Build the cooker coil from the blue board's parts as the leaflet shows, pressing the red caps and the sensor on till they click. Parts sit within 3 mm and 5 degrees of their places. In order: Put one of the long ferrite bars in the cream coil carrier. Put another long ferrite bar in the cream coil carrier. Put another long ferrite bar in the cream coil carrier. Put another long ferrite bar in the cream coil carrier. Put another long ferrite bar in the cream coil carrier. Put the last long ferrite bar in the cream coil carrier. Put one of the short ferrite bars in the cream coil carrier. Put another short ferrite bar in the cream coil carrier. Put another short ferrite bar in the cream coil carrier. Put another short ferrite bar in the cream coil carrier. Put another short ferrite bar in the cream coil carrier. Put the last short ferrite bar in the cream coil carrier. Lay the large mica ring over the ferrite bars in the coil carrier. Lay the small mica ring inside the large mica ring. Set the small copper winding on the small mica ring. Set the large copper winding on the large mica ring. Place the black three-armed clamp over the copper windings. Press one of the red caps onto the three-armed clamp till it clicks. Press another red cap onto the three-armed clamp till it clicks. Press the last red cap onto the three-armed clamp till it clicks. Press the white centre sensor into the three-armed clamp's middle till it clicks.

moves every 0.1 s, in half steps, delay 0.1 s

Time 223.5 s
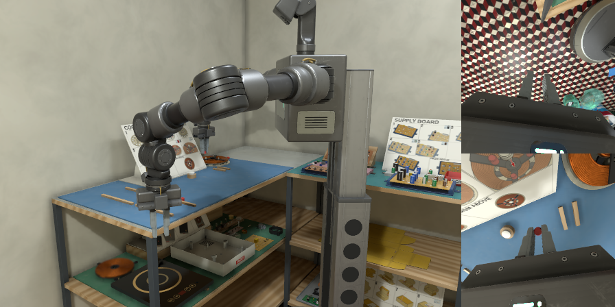C511 R467590705500600500570500571015e518499728 L452601480500600500594500534020e495506445

hold
hold
hold
R507502521504508503500
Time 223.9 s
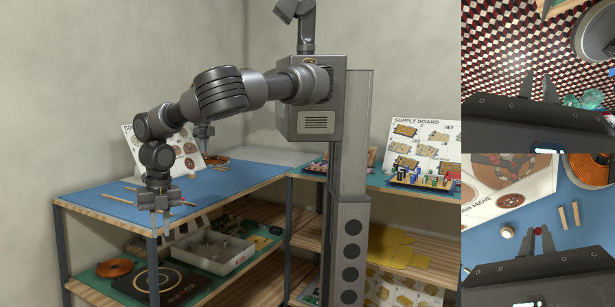C511 R467590705500600500570500571015e518499728 L452601480500600500594500534020e495506445

R516506546507518505500
R529512580513536511500
R539516607522552515500
R546518623529564516500
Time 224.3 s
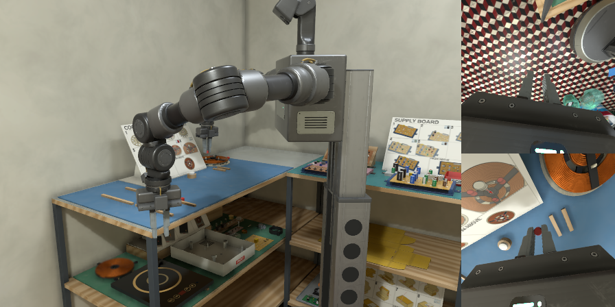C511 R470592717495600507582500557015e524500731 L452602480500600500594500534020e495506445

R545516626533568514500
R545518622531564510500
R542524609529554507500
R531532576520536503500
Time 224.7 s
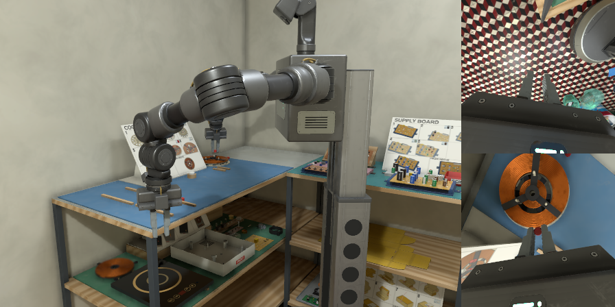C511 R481596744496594533599500511015e535504735 L452601480500600500594500534020e495506445

R517536543510518501500e489506497
R507530517504506500500
R499518503
R499508498
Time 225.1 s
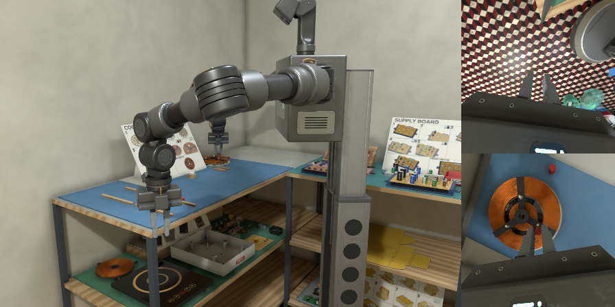C511 R483602750499593537600500503015e534505735 L452601480500600500594500534020e495506445

R500504500
R502502499
R502502499
hold
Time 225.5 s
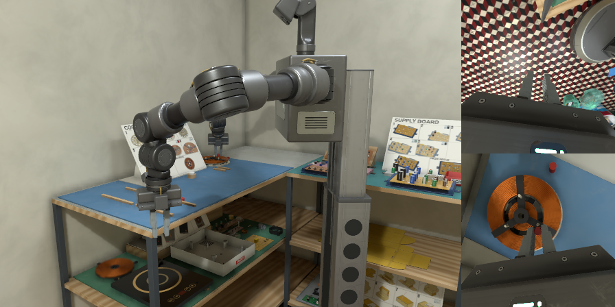C511 R483603750499593537600500503015e533505735 L452601480500600500594500534020e495506445

hold
hold
R500500504
R500500509
R500502512
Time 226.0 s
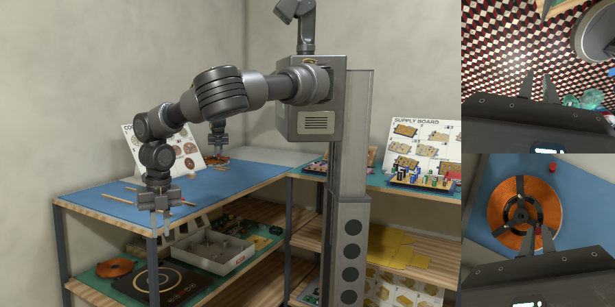C511 R483603751499593537600500503015e533505735 L452601480500600500594500534020e495506445

R500502512
R500504509
R499508503
R500510500
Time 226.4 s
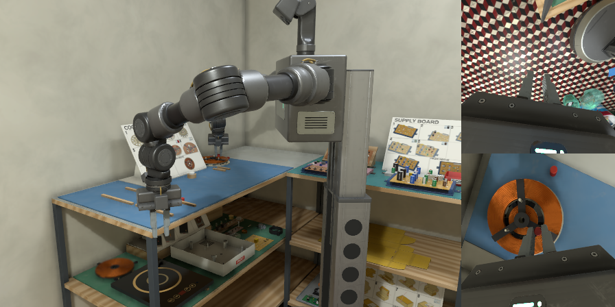C511 R483604752499593537600500503015e533506735 L452601480500600500594500534020e495506445

R500510500
R500510500
R500512500
R500514500498500501500
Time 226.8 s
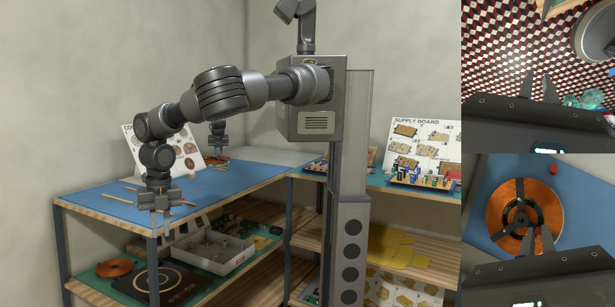C511 R483605752499592538600500503015e533506735 L453601480500600500594500534020e495506445

hold
R501514502
R500516504
hold
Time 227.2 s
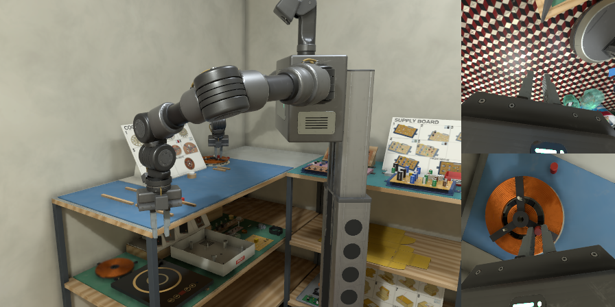C511 R483606752498593538600500503015e533506735 L453602480500600500594500534020e495506445

R500514504
hold
hold
R502508499
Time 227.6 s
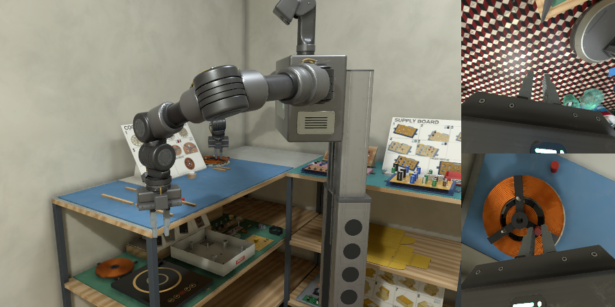C511 R483607752498593537600500503015e533507735 L452601480500600500594500534020e495506445

R502514499
R501518497
R501522497
hold
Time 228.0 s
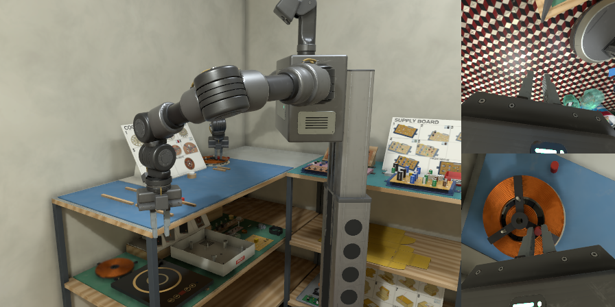C511 R483608752498592539600501503015e532507734 L453601480500600500594500534020e495506445

hold
hold
R502510499
R502502499496500497511
R502500499
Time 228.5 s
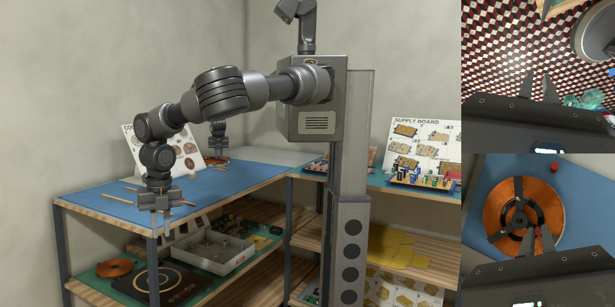C511 R483608752498592538600501503015e532507734 L453602480500600500594500534020e495506445

hold
R499500498498500501500
R499496498
R500480500
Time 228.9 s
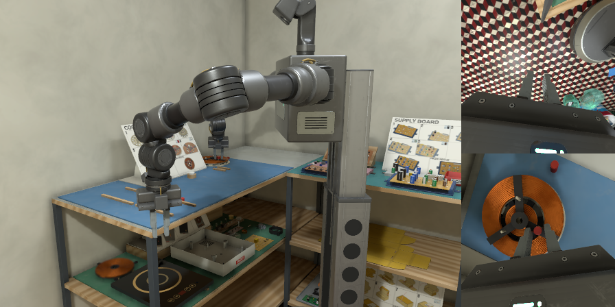C511 R483608752499593537600500503026e532507734 L452601480500600500594500534020e495506445

R501466502
R500470509
R501486513
R500496512
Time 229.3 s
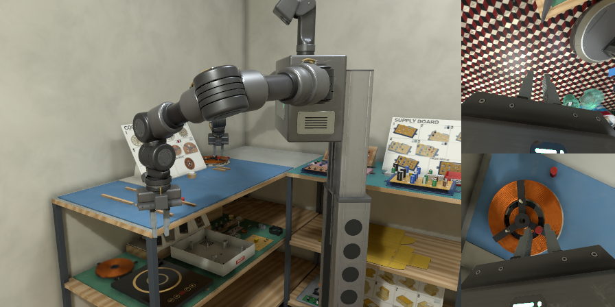C511 R483602753499593537600500503026e535505735 L452601480500600500594500534020e495506445

R498500505
hold
R499500498500500500474
hold
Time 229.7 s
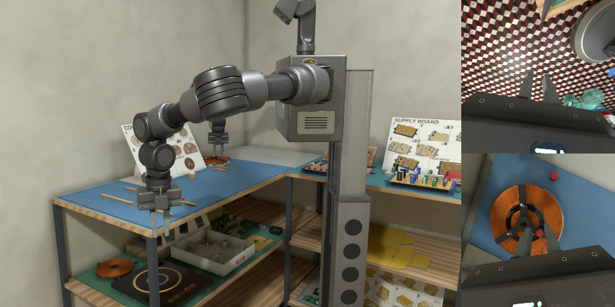C511 R483602755499593537600500503026e535505735 L452601480500600500594500534020e495506445

hold
hold
hold
hold
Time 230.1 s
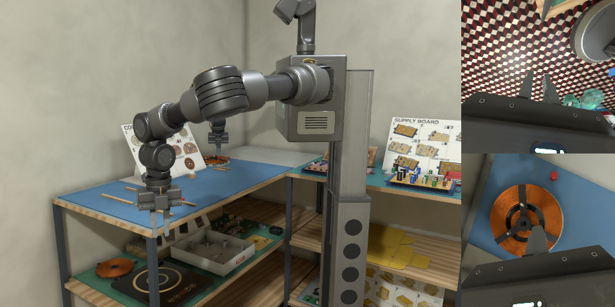C511 R483602754499593537600500503000e535505735 L452601480500600500594500534020e495506445

R500502500
R500508500
R500518500
R502524499
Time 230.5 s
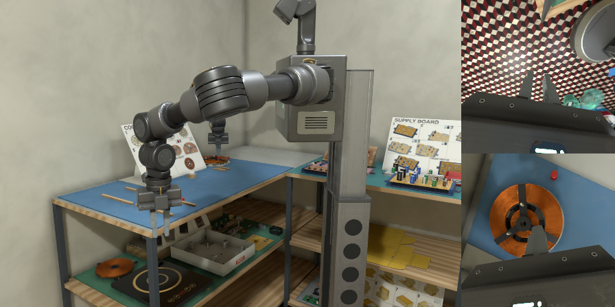C511 R483604754499593537600500503000e534506735 L452601480500600500594500534020e495506445

R503526501
R503530501
R503534501
R501536502
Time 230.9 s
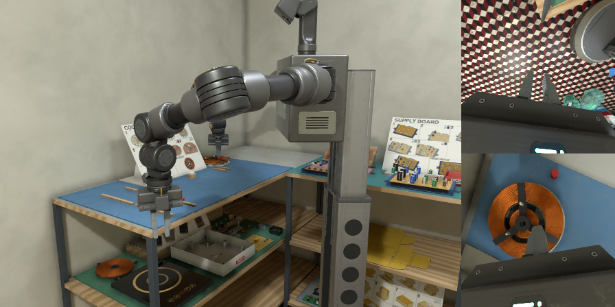C511 R483604754498592539600501503000e533507735 L453602479500600500594500534020e495506445

R501534502
R503522501
R503510501
R503502501
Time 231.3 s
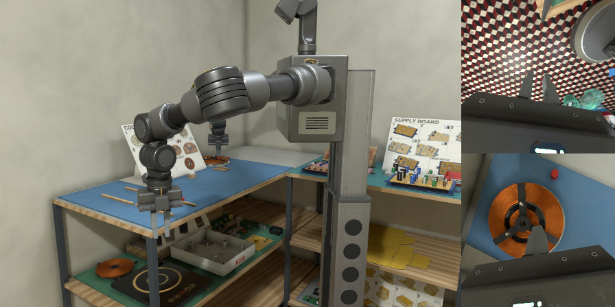C511 R483604754498592539600501503000e533507735 L453602480500600500594500534020e495506445

R503496501
hold
R500496500
hold
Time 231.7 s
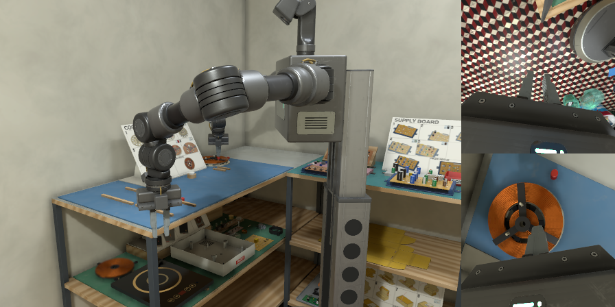C511 R483604754499593537600500503000e534506735 L452601480500600500594500534020e495506445

hold
hold
R498486488
R495472466500502500536
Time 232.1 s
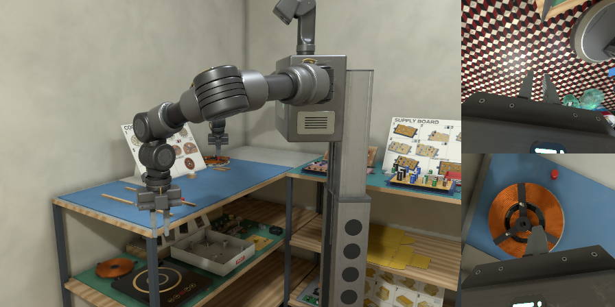C511 R483604754499593537600500503000e534506735 L452601480500600500594500534020e495506445

R487474427497506499500e473484492 Le500498500
R480486390493508499500e447486484
R475496365491510500500
R475500361493512499500
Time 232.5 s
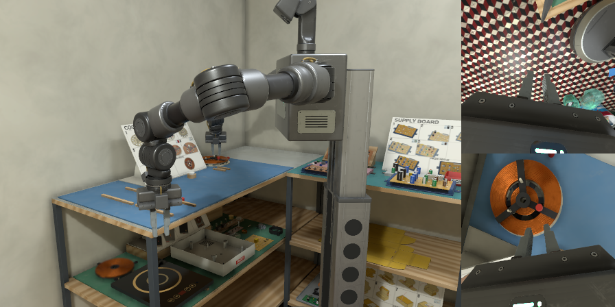C511 R479599734500594534600501498036e526504732 L453602480500600500594500534020e495506445

R474502359490514499500e409490457 Le500498500
R476502358488516500500e406486450
R475500356489516501500e404480439 Le502500499
R476502358489516501500e408484434
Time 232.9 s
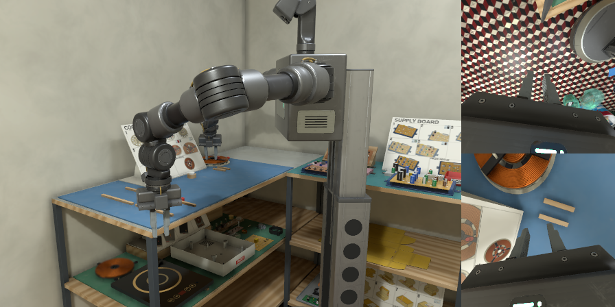C511 R474600705503596527599501487036e507501722 L452601480500600500594500534020e495506445

R474500359489516501500e412490428
R475502356487516501500e420496426
R475502356487516501500e420492414
R474500359488516502500e427490415
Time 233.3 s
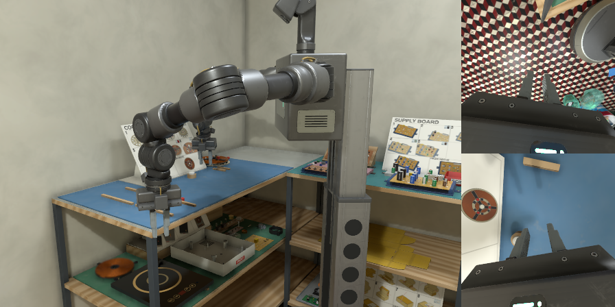C511 R469600679505598520597500478036e494500711 L452602480500600500594500534020e495506445

R471498358489516504500
R474500359490516503500
R474502359490516503500
R475500361489516504500e453512407 Le500498500
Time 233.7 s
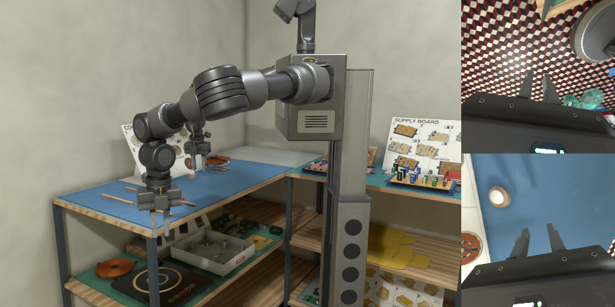C511 R464600650504599513594500467036e479500692 L452601480500600500594500534020e495506445

R473500362489516504500e458508404
R472500360489514504500
R474500359490514503500
R472500360491514505500
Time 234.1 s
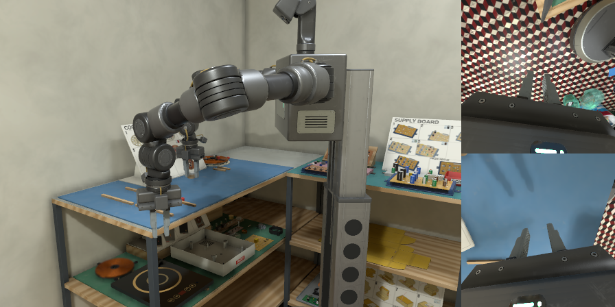C511 R458600621503600505590500456036e470502672 L452601480500600500594500534020e495506445

R475504365493512504500
R478510379493510504500e488514397
R485524419
R491536459497502504500
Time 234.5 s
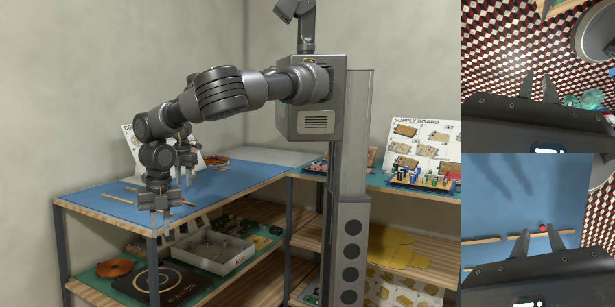C511 R453602593501600501586500449036e466507646 L452602480500600500594500534020e495506445

R498532488
R497520499
R499508503
R500504500
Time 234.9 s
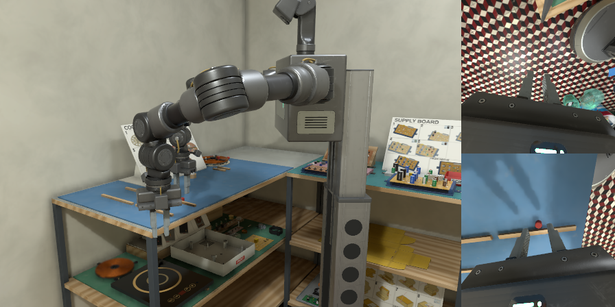C511 R452607592500600500586500449036e467511644 L452601480500600500594500534020e495506445

R502502499
hold
hold
hold
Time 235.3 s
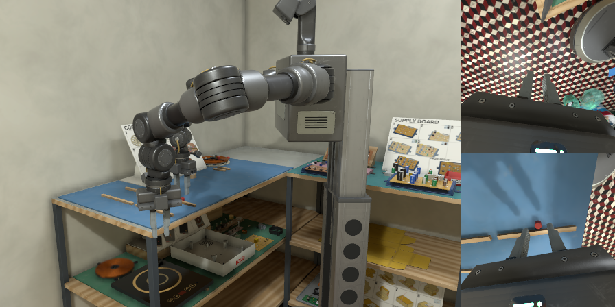C511 R452607592500600500586500449036e467511644 L452601480500600500594500534020e495506445

hold
R500512500
R500524500
R500528500
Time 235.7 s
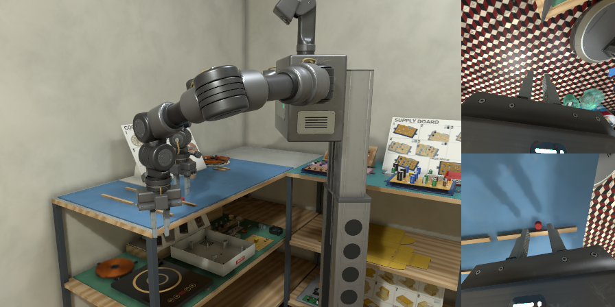C511 R453610592500600500586500449036e467513644 L452601480500600500594500534020e495506445

R500524500
R500520500
R500516500
R500508500
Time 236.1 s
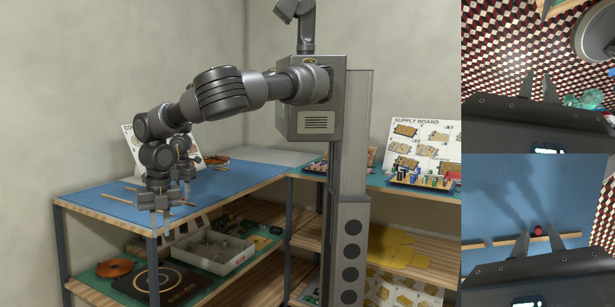C511 R452614592500600500586500449036e467516643 L452601480500600500594500534020e495506445

R501504502500500500471
hold
hold
R500500500
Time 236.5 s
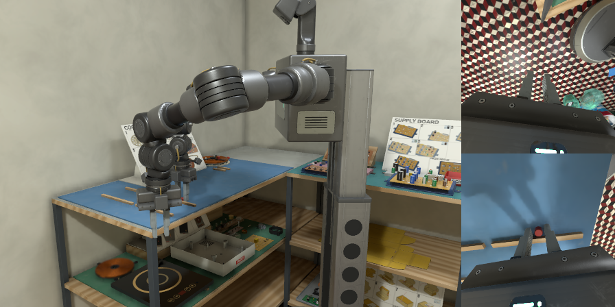C511 R452615592500600500586500449016e467516643 L452601480500600500594500534020e495506445

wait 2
R500496500
R500478500
R502460508
R504452544497500502500
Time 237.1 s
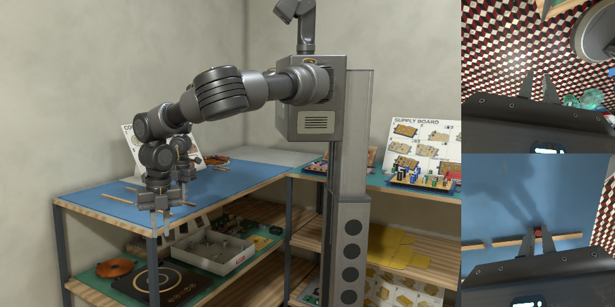C511 R452612592500600500586500449015e467513644 L452601480500600500594500534020e495506445

R508456587493500504500e505462612
R507464620489500504500e516466644
R509474630490500503500e530474648
R510480634e539482636
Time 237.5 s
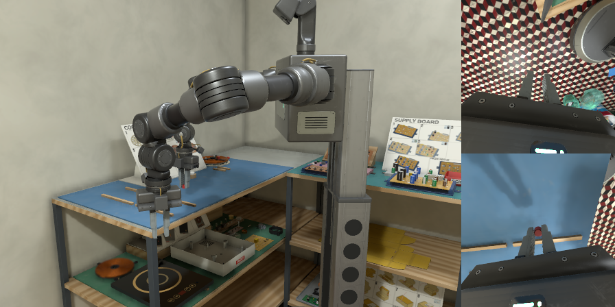C511 R453604606497600496586500449015e468508662 L452602480500600500594500534020e495506445

R511484631498500501500e546480623
R511488631502500499500
R513494635505502497500
R512496637507504496500
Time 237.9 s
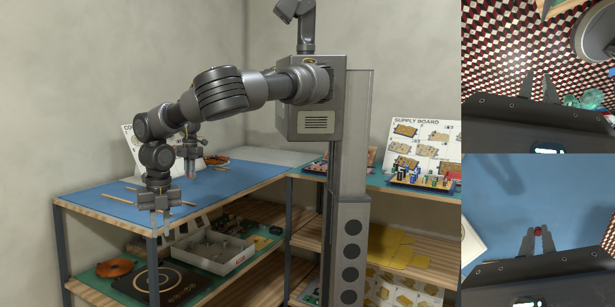C511 R456601637496600494586500449015e480504694 L452602480500600500594500534020e495506445

R515498638509502495500e555482579
R519498636507500496500
R520496631505496497500
R523496631502494499500
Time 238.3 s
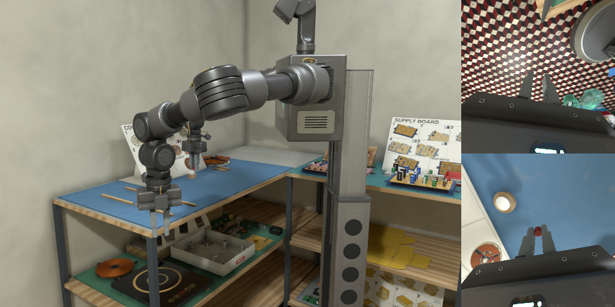C511 R459600665499600498585500448015e494501711 L452601480500600500594500534020e495506445

R526494632500492500500
R529494630498488501500
R529494630497486502500e589490560
R530494628495486503500
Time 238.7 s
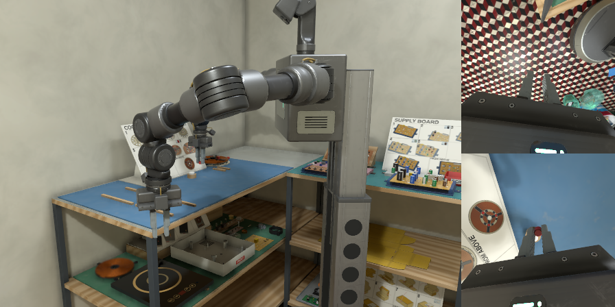C511 R465599692499600497589500454015e512500725 L452601480500600500594500534020e495506445

R530492628495484503500
R528492629495484503500
R523494631497486502500
R512498633498488501500
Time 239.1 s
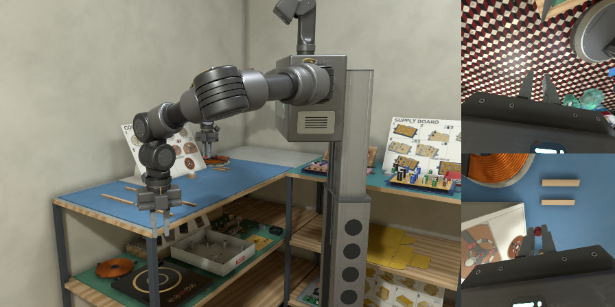C511 R471597719498600493593500464015e527501733 L452601480500600500594500534020e495506445

R499500629503490501500
R478504620508494498500
R460508605514498497500
R459518571514500497500
